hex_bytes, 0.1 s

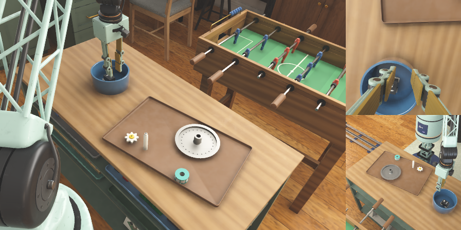R -195 787 1101, 0 100 2, -67 2 -74, 39. Camera 932, 6 69 72, 100 -8 0

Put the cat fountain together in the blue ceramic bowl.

90B8757FA8077F67E7C73
